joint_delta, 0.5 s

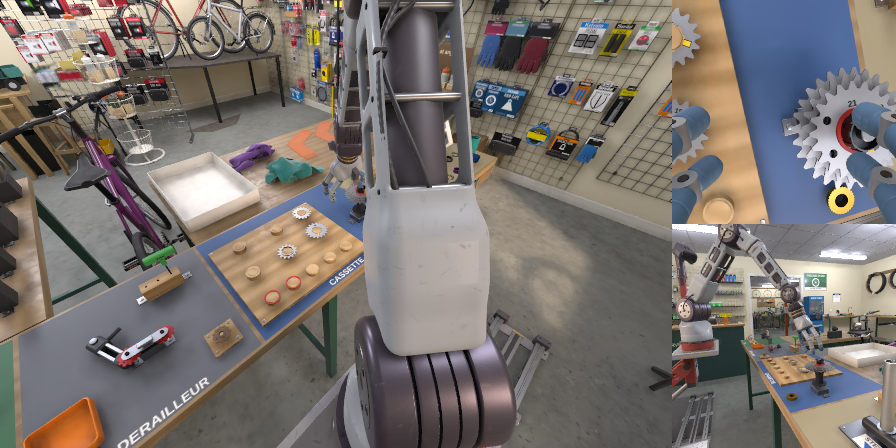R joints 38 34 109 0 15 62, 709 -386 149, 28 -23 -93, -19 -97 18, 90, tips 19 -55 147, 18 52 147, -18 51 147, -18 -51 147. Torso joints 515. Base. Camera 212 132 631, 54 -52 -67, -70 -72 0

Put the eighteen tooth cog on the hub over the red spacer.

R440522525508501631483t500504500i500490500m500490500r500511500
